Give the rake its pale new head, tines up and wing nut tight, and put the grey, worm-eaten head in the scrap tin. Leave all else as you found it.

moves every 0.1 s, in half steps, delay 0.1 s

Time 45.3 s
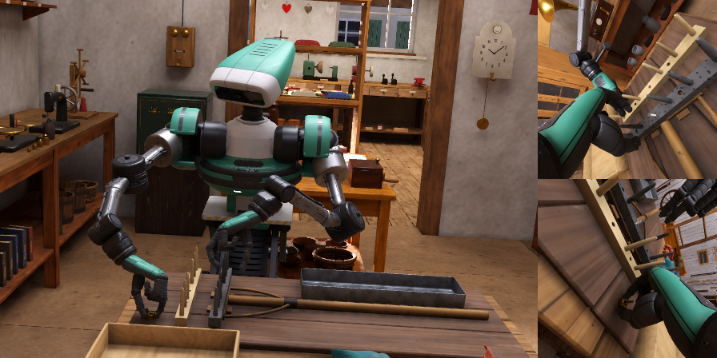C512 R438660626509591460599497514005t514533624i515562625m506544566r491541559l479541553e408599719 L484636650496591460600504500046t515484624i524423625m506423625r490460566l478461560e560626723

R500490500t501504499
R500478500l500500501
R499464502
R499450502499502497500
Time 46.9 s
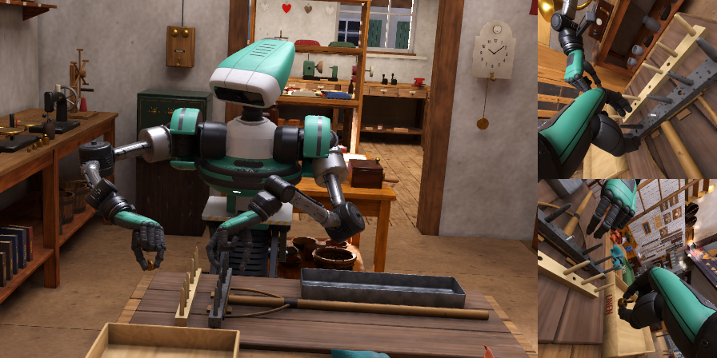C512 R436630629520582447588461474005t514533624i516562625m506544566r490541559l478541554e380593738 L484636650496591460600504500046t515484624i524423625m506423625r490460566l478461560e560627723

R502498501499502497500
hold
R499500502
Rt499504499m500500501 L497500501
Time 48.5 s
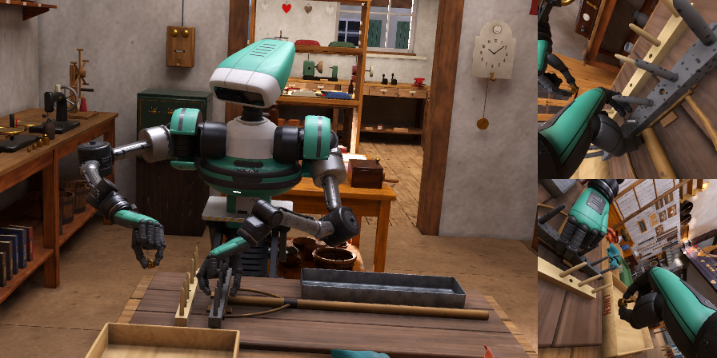C512 R436630629521582447588460473005t513533624i516562625m507544567r490541559l478541554e380593738 L479654649500592460600499498046t515484624i524423625m506423625r490460566l478461560e556631725

hold
hold
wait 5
Lt500494500i500505500m500505500
Rt501503499i500495498 Lt500489500i500511500m500510500
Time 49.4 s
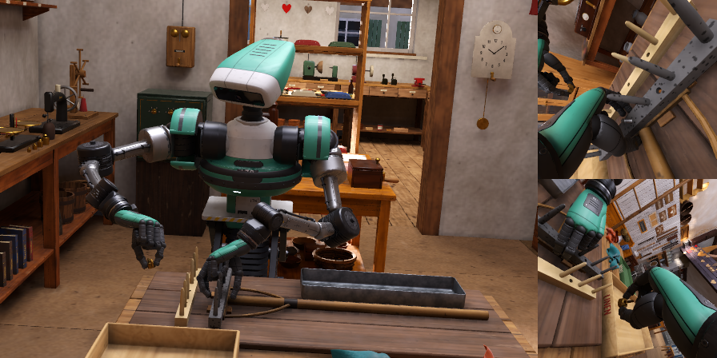C512 R436630629521582447588460473005t513533624i516562625m507544567r490541559l478541554e380594738 L479655649500592460600499498046t515483624i524423625m506423625r490460566l478461560e556631726

Lt500488500i500512500m500511500
Lt500489500i500512500m500511500
Lt500497499i500501500m500501500
Lt501485495i499506498m500505498r500500498l500500498
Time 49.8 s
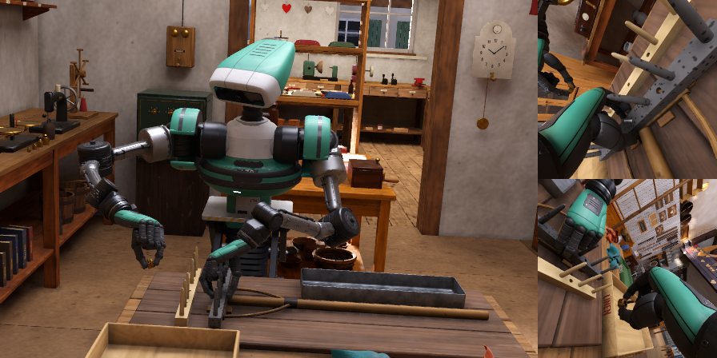C512 R436630629521582447588460473006t514532624i516561624m507544567r490541559l478541554e380593738 L479655649500592460600500498025t515474625i524434626m506433625r490460566l478461560e556631726

L503500499t503471489i498512495m500510495r500500497l501500497
Lt504467486i498516494m499514493
L500498500t504469487r500500497l501499497
R500498500 L500494500502500501500t504468487i497518494m499516494r500500497
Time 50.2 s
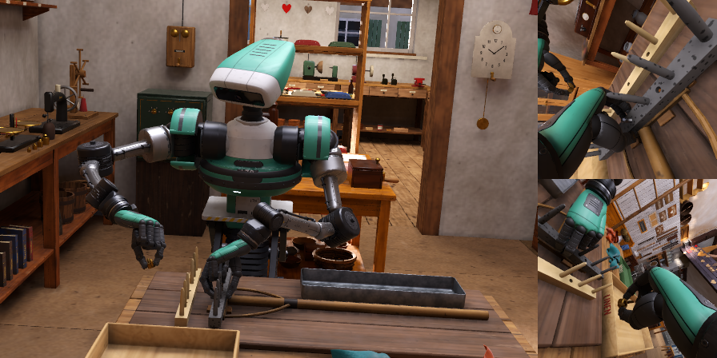C512 R436630629521582447588460473006t514532624i516561624m507544567r490541559l478541554e380594738 L480655649500592460600499498022t515471624i524434625m506434624r490460563l479461557e557631726

L500488500m500516494l500500498
L500482500504500502500r500500497l500500498
L500476500
L500470500502500501500r500499497l500499498
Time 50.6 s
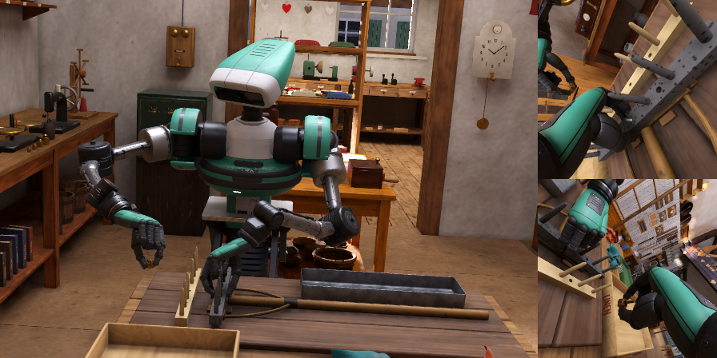C512 R436630629521582447588460473006t514532624i516561624m507544567r490541559l478541554e380593738 L480653649499592461600500498022t515471624i523434625m506434625r490460560l479460554e556630725

L499462502
L499456502
L500460500t503468486r500499498l500499498
L500470500
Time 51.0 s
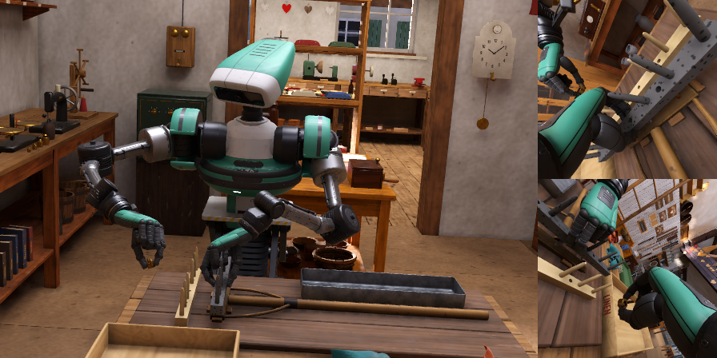C512 R436630629521582447588460473006t514532624i516561624m507544567r490541559l478541554e380593738 L479646649499592462600501498022t516471624i523434625m506434625r490459558l478459553e556628723

L500482500
Lr499498499
hold
hold
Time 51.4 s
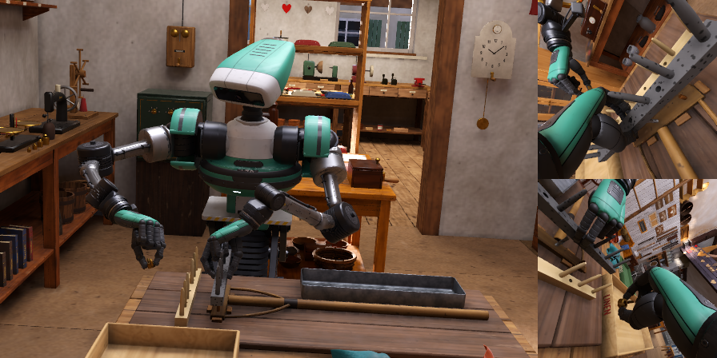C512 R436630629521582447588460473006t514532624i516561624m507544567r490541559l478541554e380593738 L479642649499593462600501498022t516471624i523434625m506434625r490457556l478458551e556626722

L515496506500496500500
L534492512500492500500
L560488517500486500500
L578486522500480500500
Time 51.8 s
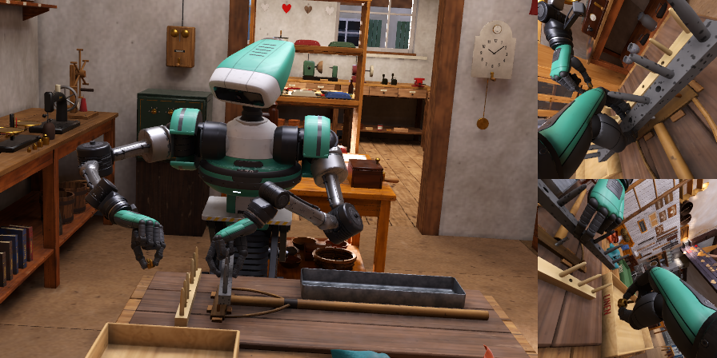C512 R436630629521582447588460473006t514532624i516561624m507544567r490541559l478541554e380593738 L486641651501592462600501504022t516471624i523434625m506434625r490457556l478458551e561628724

L585488525500476500500
L587492526503474499500
L585496525503470499500
Rt500505499i501496499 L583498525501466498500
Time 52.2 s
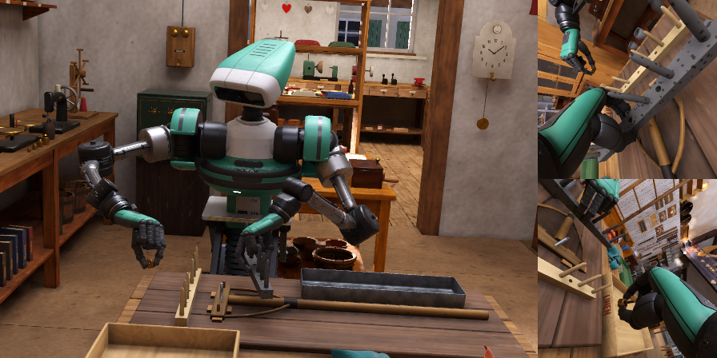C512 R436630629521582447588460473006t514532624i516561624m507544567r490541559l478541554e380594738 L502639656507593463598501520022t516471624i523434625m506434625r490457556l478458551e571630730

L583502525500462500500
L583504525500460500500
L583504525501462498500
L583504525501462498500
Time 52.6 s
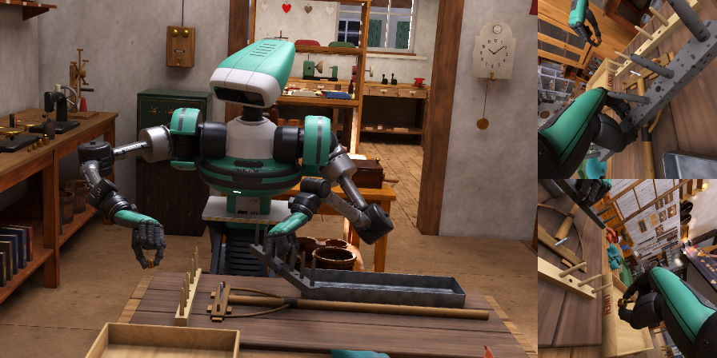C512 R436630629521582447588460473005t514532624i516561625m507544567r490541559l478541554e380594738 L522640662518592466587501549022t516471624i523434625m506434625r490457556l478458551e586632743

L581504524501460498500t502468487m499516493e538500553
L582506522500460500500e535500552
L582504522500462500500e535496552
L584506523503462499500
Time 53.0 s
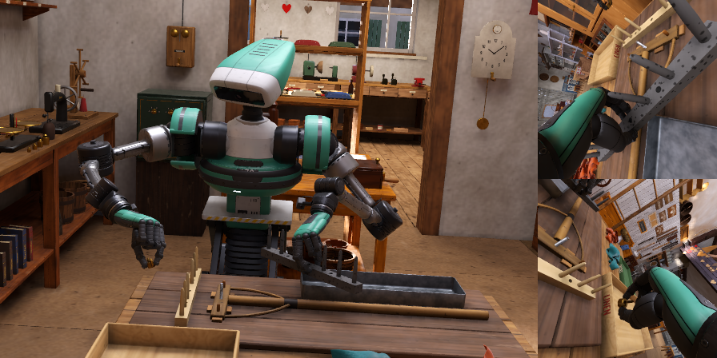C512 R436630629521582447588460473005t514532624i516561625m507544567r490541559l478541554e380594738 L540641667526593473570501571022t515471624i523434625m506434625r490457556l478458551e594631755

L584504523501460498500
L584506523501460498500
L583504525501462498500
L584504523501462498500
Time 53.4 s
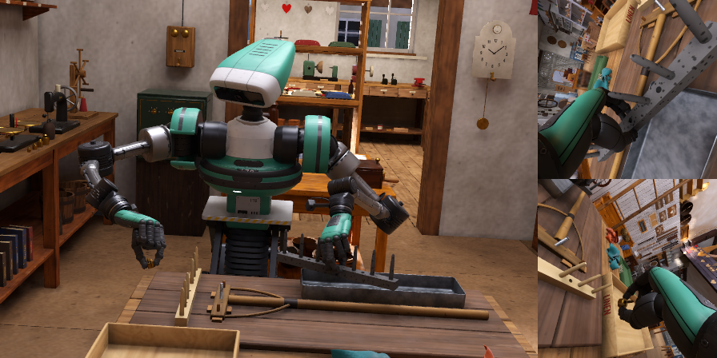C512 R436630629521582447588460473005t514532624i516561625m507544567r490541559l478541554e380593738 L556642672533592480550501586022t515471624i523434625m506434625r490457556l478458551e599629763

L582506522501460498500
L582506522501460498500
L584504523501462498500
L580504521500464500500
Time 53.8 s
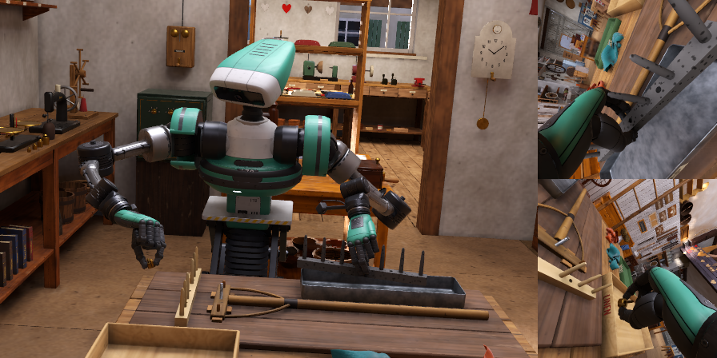C512 R436630629521582447588460473005t514532624i516561625m507544567r490541559l478541554e380593738 L576643678537592492521500598022t515471624i523434625m506434625r490457556l478458551e603628774

L563504516500470500500
L543502512501478498500
L522500505
hold
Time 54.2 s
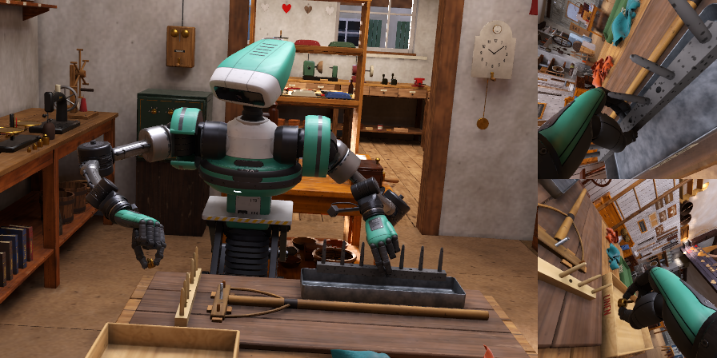C512 R436629629521582447588460473005t514532624i516561625m507544567r490541559l478541554e380593738 L585644681538592498505501600022t515471624i523434625m506434625r490457556l478458551e603628778

hold
hold
L499506502
L499516502500498500500
L498530504
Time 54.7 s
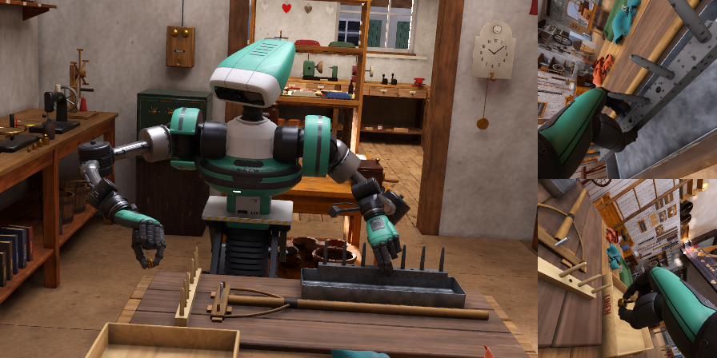C512 R436630629521582447588460473005t514532624i516561625m507544567r490541559l478541554e380593738 L586645680539592498505500600022t515471624i523434625m506434625r490457556l478458551e603628778

L498538504
L500538504500498500500
L501534503
L499526502
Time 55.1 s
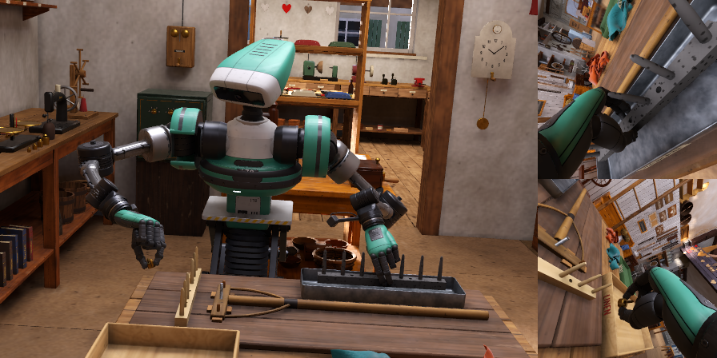C512 R436630629521582447588460473005t514532624i516561625m507544567r490541559l478541554e380593738 L586653681539592499503500600022t515471624i523434625m506434625r490457556l478458551e601631782

L497520501
L499514502
L500508500
hold
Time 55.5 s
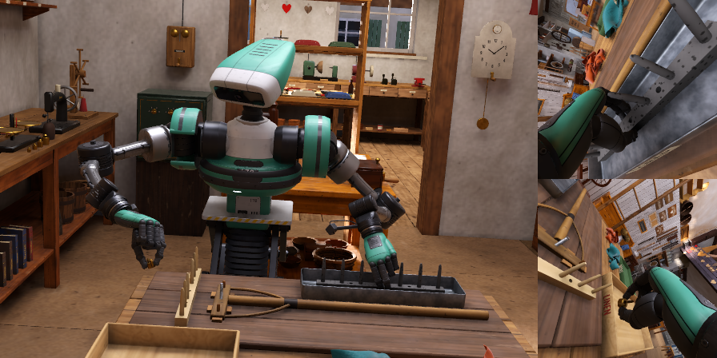C512 R436630629521582447588460473005t514532624i516561625m507544567r490541559l478541554e380593738 L586657681539592499503500600022t515471624i523434625m506434625r490457556l478458551e600631783

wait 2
Lt501483495i500509498m500509497
Lt500499500i500501500m500501500
Lt500501500i500499500m500499500
Lt500501500i499498500m500498500
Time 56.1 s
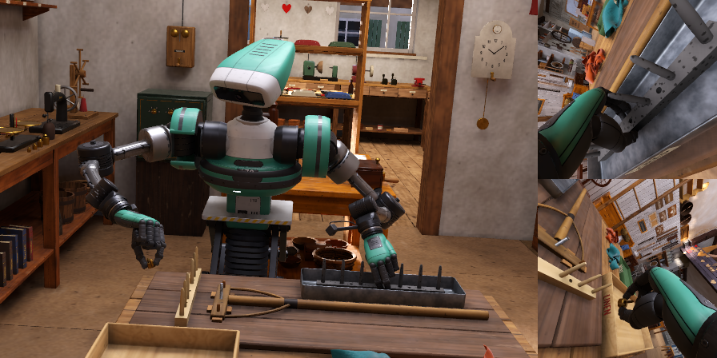C512 R436630629521582447588460473005t514532624i516561625m507544567r490541559l478541554e380593738 L586657681539592499503500600025t515473624i523433626m506433625r490457556l478458551e600631783

Lt500501500i500498500m500498500
Lt500502500i500497500m500497500
Lt500510500i500492500m500492500r500502504l500501503
Lt500510500i500491500m500491500r500501504
Li501494500m500494500r500502507l501502506
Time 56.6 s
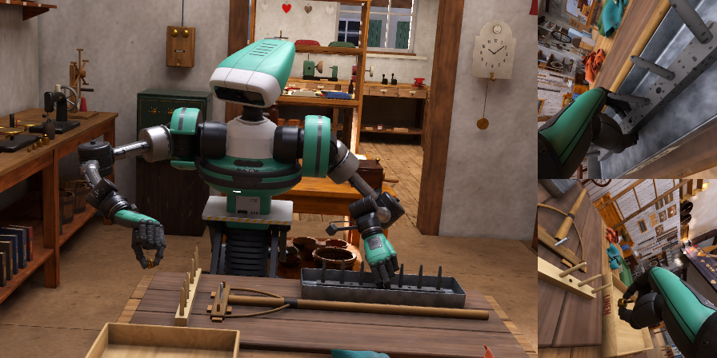C512 R436630629521582447588460473005t514532624i516561625m507544567r490541559l478541554e380593738 L586657681539592499503500600038t515479624i523427626m506427625r490458558l478459552e600631783

Lr500500504l500501503
Lr500500503l500500503
Lr500500502l500500502
Lr500500502
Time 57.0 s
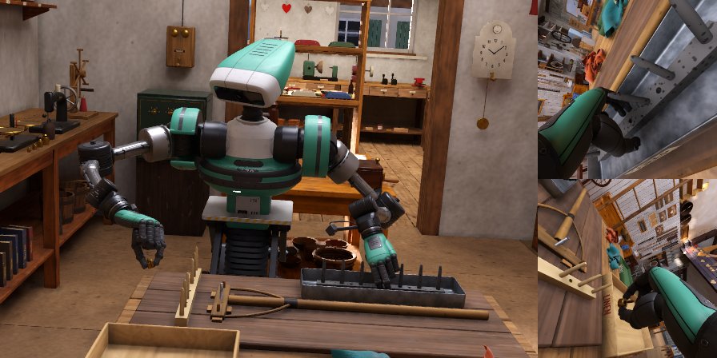C512 R436630629521582447588460473005t514532624i516561625m507544567r490541559l478541554e380593738 L586657681539592499503500600047t515484624i524423626m506423625r490459563l478460557e600631783

Lr500500502
Ll501500501
Lr500501501
hold
Lr500501501l500501501
L500490500
L500478500
L500458500
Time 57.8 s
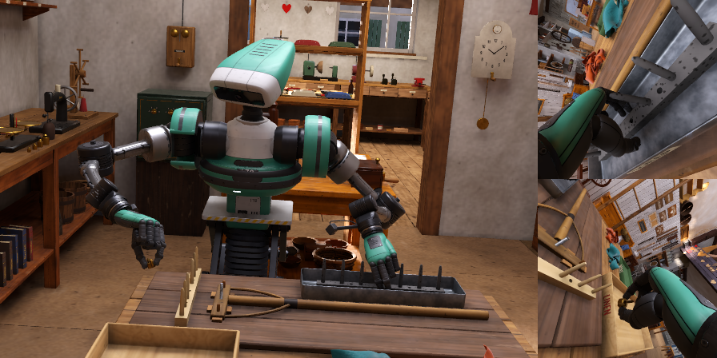C512 R436630629521582447588460473005t514532624i516561625m507544567r490541559l478541554e380593738 L586655681539592499503500600047t515484624i524423626m506423625r490460566l478461560e600631782

L502436501l501500500
L500420500
L500418500
L487426499500504500500
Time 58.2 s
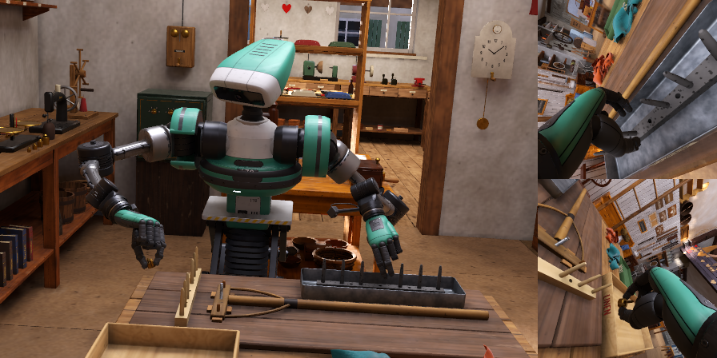C512 R436629629521582447588460473005t514532624i516561625m507544567r490541559l478541554e380593738 L586640681539592498503500600047t515484624i524423626m506423625r490460566l479461560e603628776

L469442496500512500500
L443464491503520499500
L419484487500528500500
L403496483500534500500
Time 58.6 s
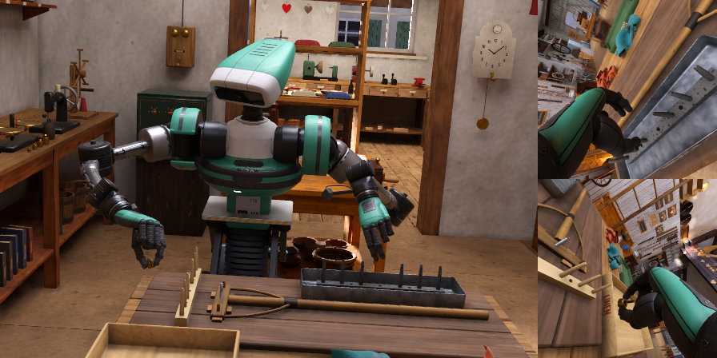C512 R436630629521582447588460473005t514532624i516561625m507544567r490541559l478541554e380593738 L574632679538592494517500599047t515484624i524423626m506423625r490460566l479461560e604625768

L397502482500538500500
L395504481499538502500
L394504483499536502500
L394504483499536502500
